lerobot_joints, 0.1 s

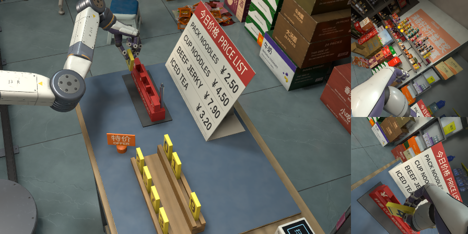R joints 67 20 -61 80 22 -99 44, 679 -171 172, -6 -36 -93, 99 -17 0, 6, tips 16 34 124, 24 55 125, 5 54 125, -10 43 56, -22 42 51. L joints 18 16 -28 142 -20 -63 123, 512 87 386, 71 -70 12, -70 -72 -5, 96, tips 15 12 123, 21 -106 124, 4 -106 125, -13 -107 122, -28 -104 102. Torso joints 739. Camera 113 -1129 1069, 43 52 -74, 80 -59 5
{"right_j1.pos": 67.4, "right_j2.pos": 20.2, "right_j3.pos": -60.9, "right_j4.pos": 79.7, "right_j5.pos": 22.1, "right_j6.pos": -98.6, "right_j7.pos": 43.6, "right_grip.pos": 6, "right_thumb_x.pos": 15.8, "right_thumb_y.pos": 33.9, "right_thumb_z.pos": 124.0, "right_index_x.pos": 24.1, "right_index_y.pos": 55.4, "right_index_z.pos": 125.1, "right_middle_x.pos": 5.4, "right_middle_y.pos": 54.5, "right_middle_z.pos": 124.9, "right_ring_x.pos": -10.1, "right_ring_y.pos": 43.3, "right_ring_z.pos": 55.6, "right_little_x.pos": -22.2, "right_little_y.pos": 42.0, "right_little_z.pos": 51.1, "left_j1.pos": 18.1, "left_j2.pos": 16.0, "left_j3.pos": -28.2, "left_j4.pos": 142.2, "left_j5.pos": -20.3, "left_j6.pos": -62.6, "left_j7.pos": 122.6, "left_grip.pos": 100, "left_thumb_x.pos": 15.1, "left_thumb_y.pos": 12.0, "left_thumb_z.pos": 123.1, "left_index_x.pos": 21.1, "left_index_y.pos": -105.6, "left_index_z.pos": 124.2, "left_middle_x.pos": 3.9, "left_middle_y.pos": -106.2, "left_middle_z.pos": 125.3, "left_ring_x.pos": -12.6, "left_ring_y.pos": -106.9, "left_ring_z.pos": 121.5, "left_little_x.pos": -28.2, "left_little_y.pos": -104.4, "left_little_z.pos": 102.2, "t1.pos": 738.6}

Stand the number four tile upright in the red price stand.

{"right_j1.pos": 71.8, "right_j2.pos": 13.7, "right_j3.pos": -65.7, "right_j4.pos": 68.3, "right_j5.pos": 18.1, "right_j6.pos": -100.9, "right_j7.pos": 40.4, "right_grip.pos": 0, "right_thumb_x.pos": 18.2, "right_thumb_y.pos": 60.6, "right_thumb_z.pos": 112.1, "right_index_x.pos": 21.1, "right_index_y.pos": 42.5, "right_index_z.pos": 119.2, "right_middle_x.pos": 4.9, "right_middle_y.pos": 40.0, "right_middle_z.pos": 117.0, "right_ring_x.pos": -10.4, "right_ring_y.pos": 42.7, "right_ring_z.pos": 55.7, "right_little_x.pos": -21.6, "right_little_y.pos": 41.6, "right_little_z.pos": 51.1, "left_j1.pos": 18.1, "left_j2.pos": 16.1, "left_j3.pos": -28.2, "left_j4.pos": 142.2, "left_j5.pos": -20.2, "left_j6.pos": -62.5, "left_j7.pos": 122.6, "left_grip.pos": 100, "left_thumb_x.pos": 15.1, "left_thumb_y.pos": 12.0, "left_thumb_z.pos": 123.1, "left_index_x.pos": 21.1, "left_index_y.pos": -105.6, "left_index_z.pos": 124.2, "left_middle_x.pos": 3.9, "left_middle_y.pos": -106.2, "left_middle_z.pos": 125.3, "left_ring_x.pos": -12.6, "left_ring_y.pos": -106.9, "left_ring_z.pos": 121.5, "left_little_x.pos": -28.2, "left_little_y.pos": -104.4, "left_little_z.pos": 102.2, "t1.pos": 738.6}
